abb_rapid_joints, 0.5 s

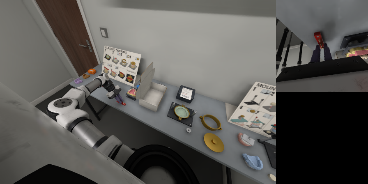R joints -90 93 112 74 48 85 -63, 581 371 26, -3 -57 -82, 100 -3 -1, 13. Torso joints 676. Base. Head 28 47. Camera 241 37 627, 60 32 -73, 46 -89 0
MoveAbsJ [-89.8,93.4,111.5,74.1,47.7,85.2,-63.3], vmax, fine, tool0;
g_MoveTo 12.9;
Set_torso [676.1];
Set_base [0.0,0.0,0.0];
Set_head [27.5,47.1];

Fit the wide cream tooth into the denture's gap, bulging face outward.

MoveAbsJ [-89.9,93.6,111.4,74.4,47.6,85.2,-63.5], vmax, fine, tool0;
g_MoveTo 9.8;
Set_base [-0.1,0.1,0.0];
